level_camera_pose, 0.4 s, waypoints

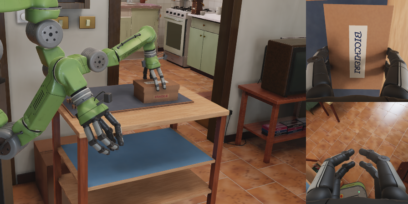R -87 475 968, 58 78 -25, -42 2 -91, 10, tips 18 -13 147, 18 13 146, -18 13 146, -18 -13 146. L 38 532 1817, 19 98 9, 42 0 -91, 126, tips 18 75 145, 18 -73 146, -18 -74 146, -18 76 144. Base. Camera 618, 2 33 94, 100 -6 0
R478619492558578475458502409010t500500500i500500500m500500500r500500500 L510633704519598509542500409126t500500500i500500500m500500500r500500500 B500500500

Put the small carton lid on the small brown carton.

R478619492558578475458503409011t500500499m500500501r500500501 Lt500503499i500497499m500497499r500503500
